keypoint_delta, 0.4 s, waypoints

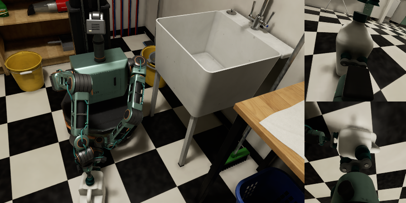R -235 1168 612, 0 100 0, 45 0 -89, 40. L -234 1295 699, -3 10 -99, -100 1 3, 40. Camera 1481, 6 70 71, 100 -9 0

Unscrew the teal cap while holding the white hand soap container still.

R496511502518500464481500535 L501500494540500498460500501
